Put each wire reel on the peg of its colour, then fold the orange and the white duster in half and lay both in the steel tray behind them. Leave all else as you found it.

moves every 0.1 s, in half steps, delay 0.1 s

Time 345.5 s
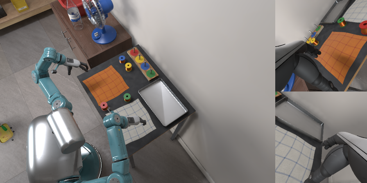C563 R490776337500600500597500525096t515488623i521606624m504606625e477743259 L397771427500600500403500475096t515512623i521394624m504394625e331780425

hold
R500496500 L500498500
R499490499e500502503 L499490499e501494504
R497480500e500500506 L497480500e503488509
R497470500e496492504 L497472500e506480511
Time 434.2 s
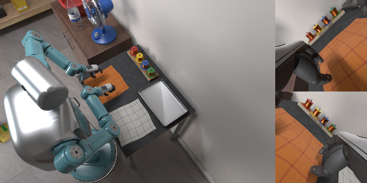C563 R448803405517598512581479555025t515519624i515575625m506543574e458762322 L423803442517598512419520445024t515481625i515426626m506457575e339723452

R500518500 L497520500
R500512500 L499514499
hold
R500502500
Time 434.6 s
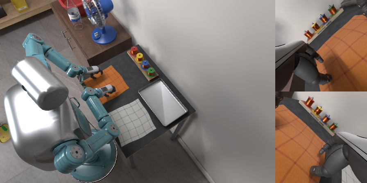C563 R449806405517598512581479555025t515519624i515575625m506543574e457763321 L423806441517598512419521445024t515481625i515426626m506457575e338727451

hold
hold
R500504500 L500504500
R500506500 L500506500
Re494506494 L500506500
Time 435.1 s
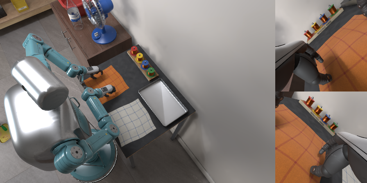C563 R449807405517598512581479555025t515519624i515575625m506543574e457763321 L423807441517598512419521445024t515481625i515426626m506457575e338727451

hold
hold
R507504504 L506504506
R513504507 L511504509
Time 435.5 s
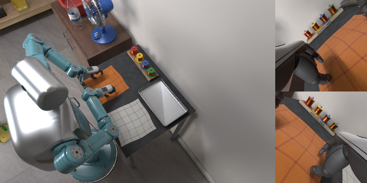C563 R448807405517598512581479555025t515519624i515575625m506543574e456764321 L423807441517598512419520445024t515481625i515426626m506457575e338728450

R520504512t500501500 L518504513
R524504516 L522506517
R524504516t501505500 L522506517t501495499
R521506513499500501500 L520508517500500500500t501491499
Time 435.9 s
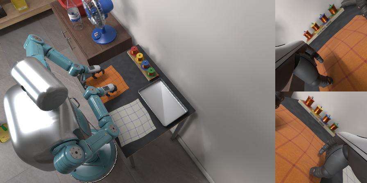C563 R452807407517598511581480555028t515516625i515575625m506543574e457763322 L426806443516598511419520445031t514488625i515426626m506457575e339729450

R517510509493500510500t501506500 L514512514494500508500t501490499
R513512507487500518500 L511514509487500518500t501491499
R511514506484500521500t501507499e513480513 L508516509486500522500t501490499
R510514504486500520500e518474516 L508514509487500518500t501489499
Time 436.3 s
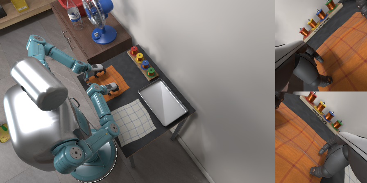C563 R453807408509599507582489556028t515516625i515575625m506543574e457761323 L428807445509599506418511444029t515485624i515426626m506457575e341730451

R508512503490500513500t501508499e513484510 L507512507491500511500t502489499
Rt501508499e506496503 Lt501493500i500502500
R504508501500500500500t501506499 Lt500498500i500506499m500500498
Rt500505500i500495500m500500499 Lt500498500i501507499m500500497
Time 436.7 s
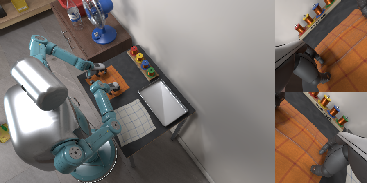C563 R454808408499600500582501557022t516522624i516573625m506543574e460758326 L429808446500600500417500444018t516476624i516429625m506457575e344731452

Rt500506499i500492499m501500497 Lt500499500i500505500m500500497
R501506499t500510498i501489498 Lt500496499i501508499m500500497
Rt501517496i502484496m500500497 Lt500489498i501514497m500500497
Rt501518496i501487497m500500497 Lt501485497i502519495m500500497
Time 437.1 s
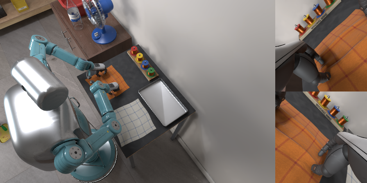C563 R454809408499600500582501557014t515524623i516564623m507543571e460758325 L429808446501600500417501444015t516474623i516432625m506457570e344731452

R503506500t501514497i501491498m500500497 Lt501487497i502517495m500500497
Rt501509498i501494499m500500497 Lt501490497i502512496m500500497
R501500501t499489503i498509504m500500506 L501500501500500500500t501492498m500500497
R501500501i498507504 Lt501492498i501507498m500500497
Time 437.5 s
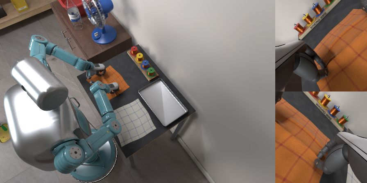C563 R454809408499600500582501557000t516538621i517553621m507543568e460758325 L428809445500600500417500444000t516464621i517447621m507457567e344731452

Rt499489503i499504503 Lt501492498i501508498
Ri500501502 Lt501491498m500499498
Ri500499501 Lt501490497i502509497
Ri500498501 Lt501489497i502510497m500499499
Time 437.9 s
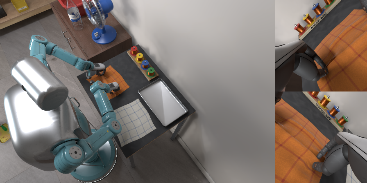C563 R454809409500600500582500557006t515529624i516556625m507543575e460758325 L429808446500600500417500444000t516463622i517448622m507456564e344731452

Ri500497501 L500504500m500499499
R499508499i500496501 L499506499t501488496i501511496
Ri501495499 Lt501487496i501512496
Ri501494498
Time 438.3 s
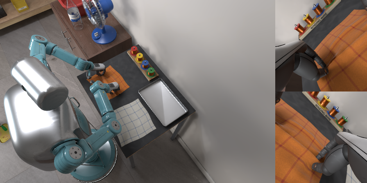C563 R454808409500600500582500557006t515527624i516553626m507543575e460758325 L429808446500600500417500444000t516463623i517449623m507455562e344731452

Rt500507499i501493498m500500499 Lt501486495i502512495
Rt501515497i502490496m500500497 Lt501485495i502513495
Rt502521494i503487493
Ri502486493m500500497
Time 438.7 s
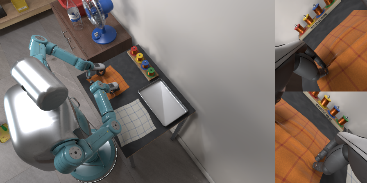C563 R454809408499600500582501557000t515530624i518544623m507543573e460758325 L429808446500600500417500444000t515463623i517449624m507455562e344731452

R504504501t502520494m500500497 L499506501t502484494i503513494
R506500500m500500497 L497502500t502483494i503514494
R506498500i503485492m500500497 L497500500
R503494500t502520494i503484492m500500497 L499498499i497513494
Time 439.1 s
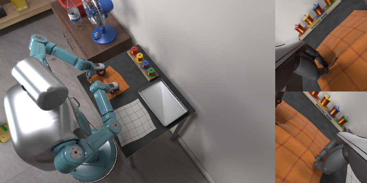C563 R454808408499600499582501557000t515532624i518545624m507543569e460758325 L429808446500600500417500444000t516461623i525452624m507455562e344731452

R500488500m500500497 L500492500i494509495
R500482500m500500497e513486504 L500484500t503492497i496505497
R501474499m500500497e523478509 L499474501i498507497
R500468497m500501498e521480507 L499468501i501508496
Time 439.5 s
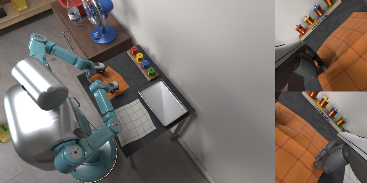C563 R454805408500600500582501557000t514533624i518546624m507544565e461757326 L429805446500600500417500444000t509453620i519456622m507455562e344729453

R500468497m500501498 L500468503t508493498
R503472497m500501499 L500474503
R503486497 L499486501t507505504i499494503m500502512
R501496499 Lt507504504i499493504
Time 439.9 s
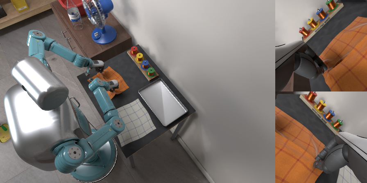C563 R454799408499600500582501557000t514533624i518546624m507545563e465754327 L428799446500600500417500444000t508454620i518456622m507455563e343724454

Li499494503
L500500500t507502501i499498500
Lt507500501i499501500m500499498
R500498500 L500498500i500499500m500500497
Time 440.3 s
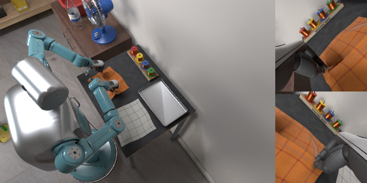C563 R455799408499600500582501557000t514533624i518546624m507545563e465754326 L428799446500600500417500444000t508455622i518453624m507457574e343723454

R499496501 L501496501t507501501m500500497
R499494501 L501494501i501498501m500500497
R499496501 L500496500501500499500t506502500m500500497
L500498500
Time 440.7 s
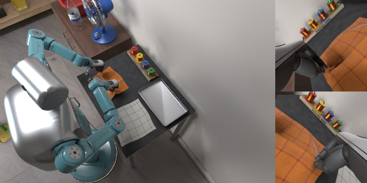C563 R454798408499600500582501557000t514533624i518546624m507545563e465753327 L429798446500600500417500444000t508455622i518453624m507456570e343723454

Lm500500499
Lt505502501i501498501
Li501497501
R500506500 L500502497t504505501i500494502
R500518500 L499504496t504515502i499484503m500500503
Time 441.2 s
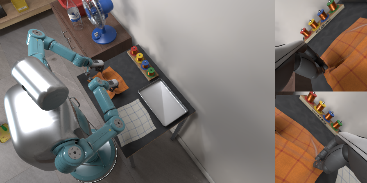C563 R454798408499600500582501557000t514533624i518546624m507545563e465753327 L429798446500600500417501444000t509456622i520454624m507457569e343722454

R499526501 L497506494t503525502i500473503m500500505
R499526501 L496508496t502523501i498474501m500500505
R497526503 L497508497t501514500i498483498
R499526501 L497508497i497493498
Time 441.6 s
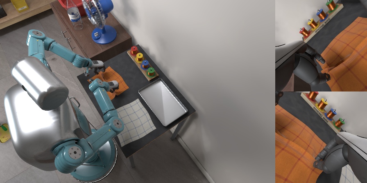C563 R454803408499600500582501557000t514533624i518546624m507545563e464755327 L428799445501600500417501444023t513480624i518427627m507457574e343723454

R499520501 L497506497t501501500
hold
hold
Lt501499501i500501500
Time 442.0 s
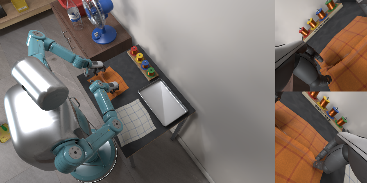C563 R454807408500600500582501557000t514533624i518546624m507545563e462756326 L428800445500600500417500444028t514483624i516424626m507457574e343724454

Li499501500
hold
Lt501499500
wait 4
L500512500
L500526500
L500534497
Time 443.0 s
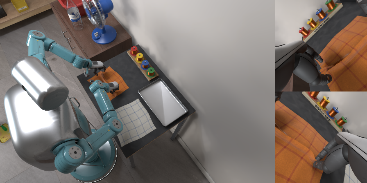C563 R454806408499600500582501557000t514533624i518546624m507545563e462756326 L428801445500600500417501444026t515481624i515424626m507457574e343725454

L500536500
L500530500
L500520500
hold
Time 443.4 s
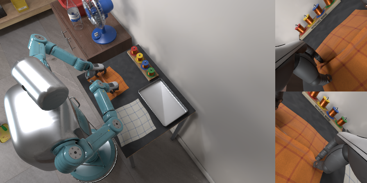C563 R454806408499600500582501557000t514533624i518546624m507545563e462756326 L428808445501600500417501444026t515481624i515424626m507457574e343730452

hold
Li501500500
hold
Lt501497500i501504500
Lt500495500i500506500
hold
L499506499i500507500
Lt501494500i501503500
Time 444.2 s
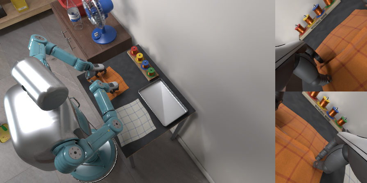C563 R454806408499600500582501557000t514533624i518546624m507545563e462756326 L428808445501600501417501444026t514482625i514426626m507457574e343731452

Lt501494500
Lt500495500i501502499
Lt500494499
Lt500494500
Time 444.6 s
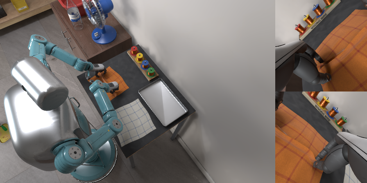C563 R454806408500600500582501557000t514533624i518546624m507545563e462756326 L428808445501600500417501444022t515479625i515427626m507457574e343731452

Lt501495499i501505499
L499504501t502488498i502512498m500500497
Lt502482495i502518496
Lt502481495i501515496m500500497
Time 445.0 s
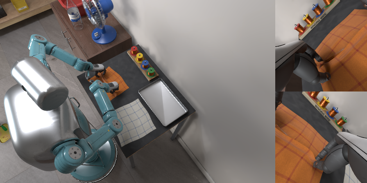C563 R454806408500600500582501557000t514533624i518546624m507545563e462756326 L427808444500600500417500444011t515472624i516436624m507457572e343731452

L500504500t501487496i501511497m500500497
L500504500t501493498m500500497
Lt501493498i501506498m500500497
Lt501492498i501507498m500500497
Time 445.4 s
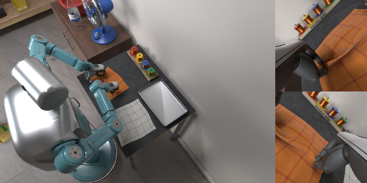C563 R454806408499600500582501557000t514533624i518546624m507545563e462756326 L428809445501600500417501444000t516461621i517445622m507456569e343731452

Li501508498m500500497
Lt501491497m500500497
L499502501t501490497i502509497m500500497
R500496500 L499500501t501489497i502510497m500499498
